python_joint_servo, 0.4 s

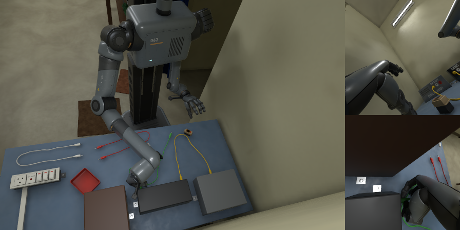R joints 27 29 -23 79 37 -101 161, 586 -282 45, 35 37 -86, -67 -54 -51, 0, tips 10 41 105, 25 56 109, 6 45 63, -14 43 56. L joints -48 12 -37 109 19 51 -32, 334 133 99, 94 0 -35, -35 0 -94, 96, tips 17 13 122, 29 -106 123, 6 -107 125, -18 -107 121. Torso joints 723. Base. Camera 791 -381 1049, -44 34 -83, 41 90 15
right.servo_j([0.468, 0.499, -0.401, 1.372, 0.652, -1.759, 2.806])
right.gripper.move(0.000)
right.move_thumb(0.010, 0.041, 0.105)
right.move_index(0.025, 0.056, 0.109)
right.move_middle(0.006, 0.045, 0.063)
right.move_ring(-0.014, 0.043, 0.056)
left.servo_j([-0.845, 0.208, -0.640, 1.908, 0.336, 0.895, -0.562])
left.gripper.move(0.096)
left.move_thumb(0.017, 0.013, 0.122)
left.move_index(0.029, -0.106, 0.123)
left.move_middle(0.006, -0.107, 0.125)
left.move_ring(-0.018, -0.107, 0.121)
torso.move(0.723)
base.move(0.000, 0.000, 0.000)

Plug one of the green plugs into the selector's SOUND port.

right.servo_j([0.421, 0.533, -0.438, 1.433, 0.603, -1.636, 2.784])
right.move_thumb(0.020, 0.056, 0.096)
right.move_index(0.023, 0.037, 0.095)
right.move_ring(-0.013, 0.042, 0.057)
left.servo_j([-0.838, 0.204, -0.638, 1.901, 0.339, 0.890, -0.563])
left.move_index(0.029, -0.106, 0.124)
torso.move(0.724)
